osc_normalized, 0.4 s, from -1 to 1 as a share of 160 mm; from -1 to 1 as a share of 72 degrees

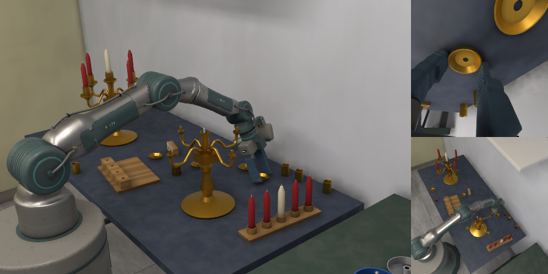R 830 -40 21, 25 -29 -92, 95 26 17, 54. Base. Camera -338 -1149 841, 58 72 -39, 77 -64 -5

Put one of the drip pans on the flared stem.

[0.002, 0.001, 0.042, 0.000, 0.000, 0.000, 0.01, 0.000, 0.000, 0.000]
